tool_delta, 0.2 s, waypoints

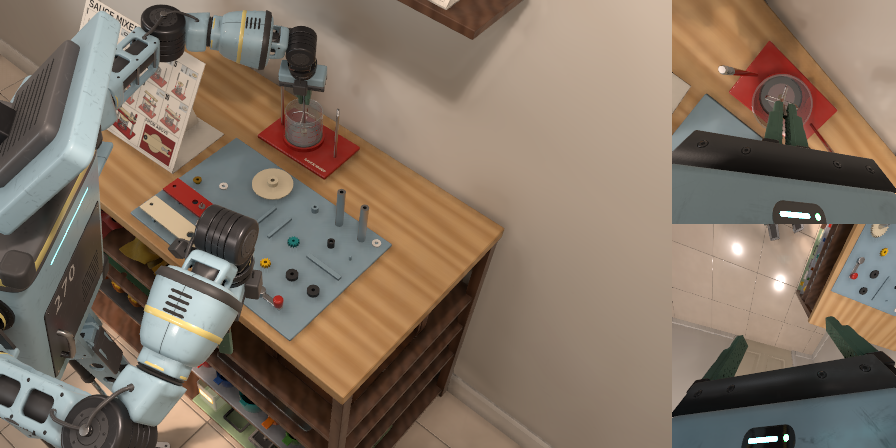R -111 1052 670, 0 100 0, 15 -1 99, 110. L -16 1302 1478, 4 97 25, 99 0 -16, 6. Base. Camera 1450, 4 77 63, 100 -5 0

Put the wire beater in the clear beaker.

R500500500 L498500507500500500494 B500500500
